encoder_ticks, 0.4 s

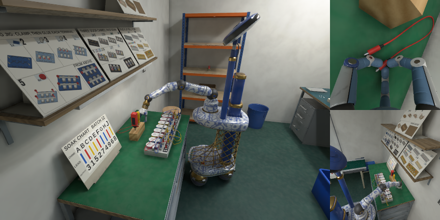R joints -26 65 -8 54 39 42 -2, 698 346 8, 25 45 -86, 97 -5 25, 11, tips 0 -14 132, 12 7 132, -11 7 133. Torso joints 474. Base. Camera 78 1663 837, 24 -87 -43, -96 -27 0
1754,2784,1954,2664,2497,2530,2027,11,0,-14,132,12,7,132,-11,7,133,474,0,0,2048

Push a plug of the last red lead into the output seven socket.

1752,2758,1947,2666,2488,2552,2042,0,0,-10,130,8,4,131,-6,3,129,474,0,0,2048
